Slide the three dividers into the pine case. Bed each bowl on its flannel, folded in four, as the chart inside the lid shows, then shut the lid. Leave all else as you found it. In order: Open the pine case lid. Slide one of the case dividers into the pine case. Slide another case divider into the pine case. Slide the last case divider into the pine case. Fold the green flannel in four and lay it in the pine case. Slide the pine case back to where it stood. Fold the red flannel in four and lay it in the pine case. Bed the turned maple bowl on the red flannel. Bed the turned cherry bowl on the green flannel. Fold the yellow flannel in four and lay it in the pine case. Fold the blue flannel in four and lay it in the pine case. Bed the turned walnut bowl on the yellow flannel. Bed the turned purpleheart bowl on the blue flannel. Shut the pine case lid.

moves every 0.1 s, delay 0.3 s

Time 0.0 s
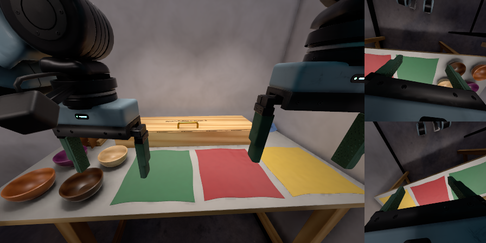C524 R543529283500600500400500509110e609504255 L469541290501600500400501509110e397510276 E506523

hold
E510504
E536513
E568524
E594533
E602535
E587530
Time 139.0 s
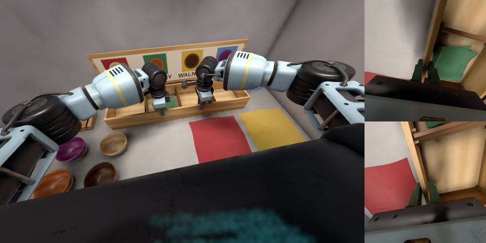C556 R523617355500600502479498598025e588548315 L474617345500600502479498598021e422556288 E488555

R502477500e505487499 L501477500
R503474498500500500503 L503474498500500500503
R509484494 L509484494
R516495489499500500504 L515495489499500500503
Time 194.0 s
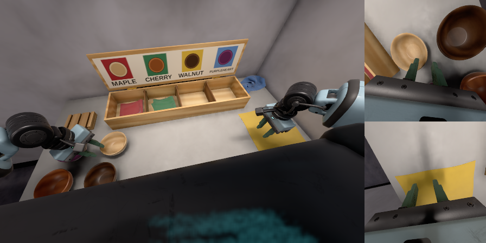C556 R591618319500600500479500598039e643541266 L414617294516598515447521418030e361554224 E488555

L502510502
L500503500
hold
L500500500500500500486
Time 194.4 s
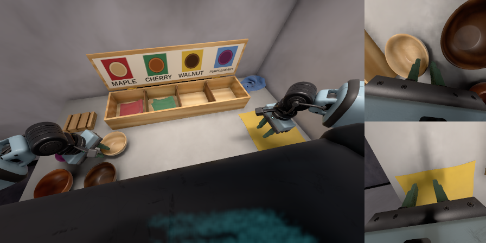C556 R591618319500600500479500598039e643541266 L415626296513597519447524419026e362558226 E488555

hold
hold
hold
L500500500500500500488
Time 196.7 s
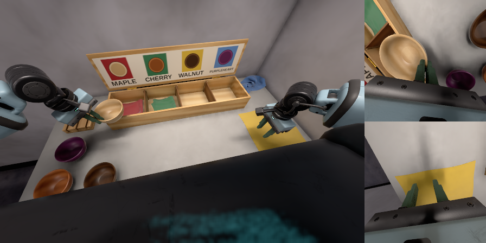C556 R591618319500600500479500598039e643541265 L417597321513597519447523418005e368552247 E488555

L504506539501500500500e523500526
L503509526e517502518
L501504513
hold
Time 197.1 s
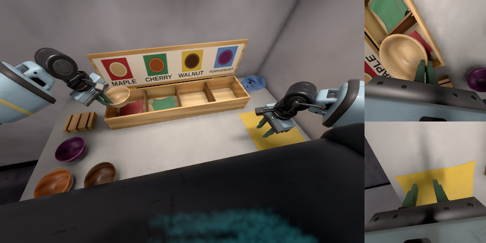C556 R591618319500600500479500598039e643541266 L419597342513597519447523418005e379553263 E488555

L499500500
hold
hold
hold
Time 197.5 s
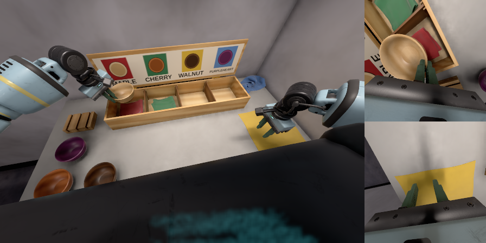C556 R591618319500600500479500598039e643541266 L420599349513597520447524419005e384553268 E488555

L500506499497500500500
L500514498495500500500
L500524498494500500500
L500531498494500500500
L500536498496500500500
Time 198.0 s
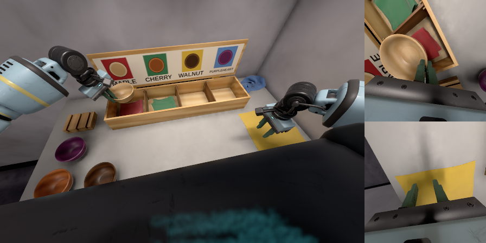C556 R591618319500600500479500598039e643541266 L420600349513597518447522418005e384553268 E488555

L501536499
L500529500
L500521500
L500510500
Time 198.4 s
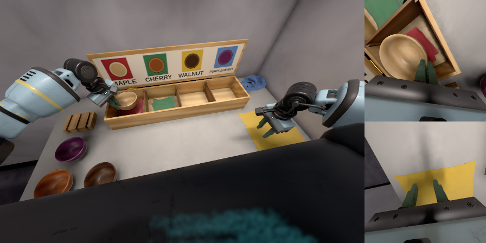C556 R591618319500600500479500598039e643541266 L420613348513599510447515417005e388559270 E488555

hold
hold
L500500500
hold
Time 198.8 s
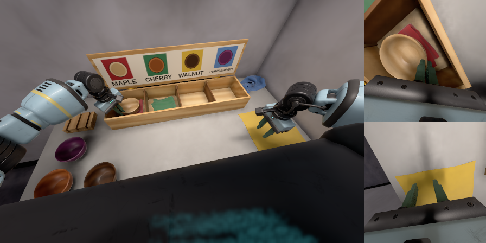C556 R591618319500600500479500598039e643541266 L420623348513599510447515417005e389563269 E488555

hold
L500501500
L500502500500500499515
hold
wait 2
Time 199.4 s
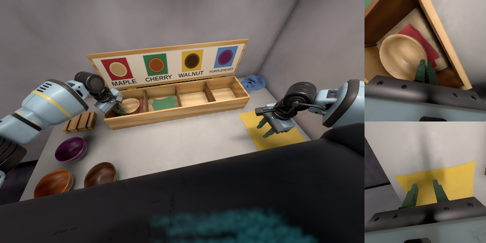C556 R591618319500600500479500598039e643541266 L420624348513599510447516417005e389563269 E488555

L500497500
L499491499
L498483499500500500504e494489500
L496475498
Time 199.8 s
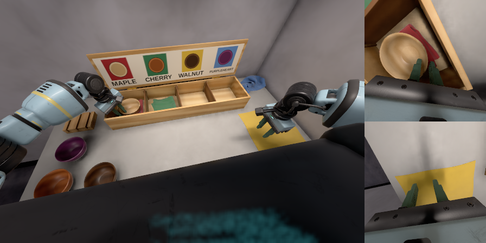C556 R591618319500600500479500598039e643541266 L420624348514599510447516417020e389564269 E488555

L495469497
L495464496
L496471497
L497486498
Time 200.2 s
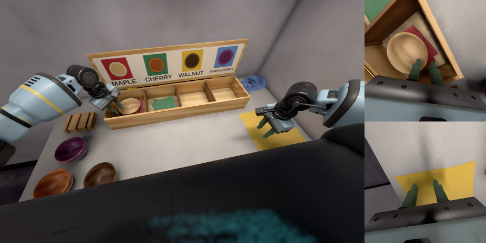C556 R591618319500600500479500598039e643541265 L419615347514599510447516417024e387559269 E488555

L500498499500500500503
hold
hold
L500500500
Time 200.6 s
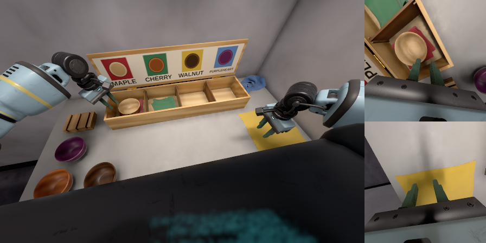C556 R591618319500600500479500598039e643541266 L417605346514598510447516417025e384555268 E488555

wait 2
L495497492500501501500
L489493482501502502503
L483490471502504502500
L479489463503505502500
L477491459502504502500e470492460
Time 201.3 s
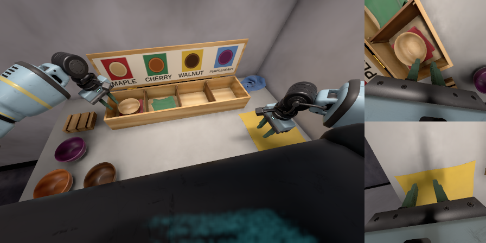C556 R591618319500600500479500598039e643541265 L417604344513599510447516417027e383555267 E488555

L476495459501504501500
L476500458500504500500
L476503458500504500500
L476504458500504500500
